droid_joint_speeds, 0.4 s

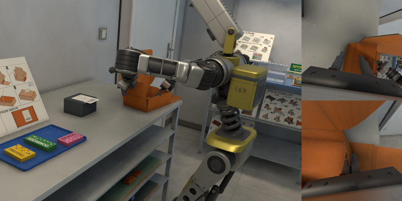R joints 81 56 -99 111 -124 53 -131, 499 -195 20, 49 18 -85, 32 -95 -1, 2. L joints 105 52 -115 112 -94 32 -111, 496 113 111, 42 -52 -74, -2 -82 57, 45. Torso joints 427. Base. Camera -392 1252 540, 52 -80 -31, -82 -57 10

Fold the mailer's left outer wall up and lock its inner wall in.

[0.00, 0.00, 0.00, 0.00, 0.00, 0.00, 0.00, 1.00, -0.02, -0.09, 0.01, 0.03, -0.22, -0.02, 0.25, 0.59, 0.000, 0.000, 0.000, 0.000]
